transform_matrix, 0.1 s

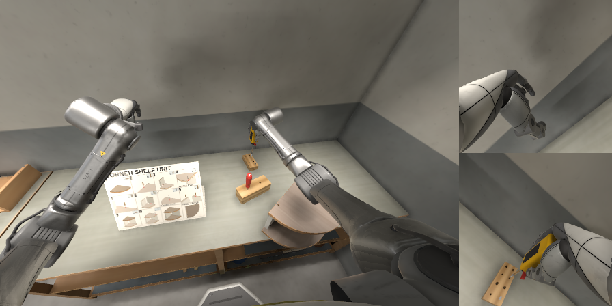R 833 -269 224, 4 1 -100, 98 17 5, 35, tips 14 23 134, 27 74 135, 8 75 135, -11 71 131. L 692 254 467, 42 13 -90, -91 9 -41, 42, tips 12 -11 131, 16 -91 132, 7 -47 80, -11 -44 71. Base. Head -9 45. Camera 139 -13 811, 70 -11 -71, -16 -99 0
right matrix: -0.167 0.985 0.044 0.833 0.986 0.167 0.012 -0.269 0.005 0.045 -0.999 0.224; gripper: 0.035; thumb: 0.014 0.023 0.134; index: 0.027 0.074 0.135; middle: 0.008 0.075 0.135; ring: -0.011 0.071 0.131
left matrix: -0.026 -0.906 0.421 0.692 -0.987 0.090 0.132 0.254 -0.157 -0.413 -0.897 0.467; gripper: 0.042; thumb: 0.012 -0.011 0.131; index: 0.016 -0.091 0.132; middle: 0.007 -0.047 0.080; ring: -0.011 -0.044 0.071
base: 0.000 0.000 0.000
head: -0.160 0.779

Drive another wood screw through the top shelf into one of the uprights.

right matrix: -0.168 0.985 0.042 0.833 0.986 0.168 0.013 -0.269 0.005 0.044 -0.999 0.259; gripper: 0.021; thumb: 0.014 0.072 0.113; index: 0.022 0.046 0.124; middle: 0.006 0.058 0.129; ring: -0.011 0.064 0.129
left matrix: -0.027 -0.907 0.421 0.692 -0.987 0.090 0.132 0.254 -0.158 -0.412 -0.897 0.467; index: 0.016 -0.091 0.131
